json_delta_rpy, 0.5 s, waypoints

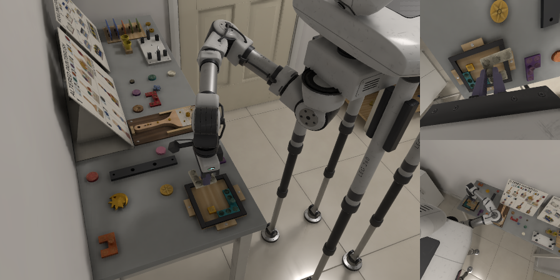R 611 -6 83, 0 -1 -100, -22 -98 1, 14. Base. Camera 925 586 904, -34 -62 -70, -88 47 2

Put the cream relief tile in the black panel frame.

{"arm": {"position": {"x": 5.0, "y": 18.6, "z": -29.2}, "rotation": {"roll": 0.5, "pitch": -0.1, "yaw": -2.5}, "grip": 0.00}, "base": {"forward": -0.1, "left": -0.2, "turn_left": 0.0}}
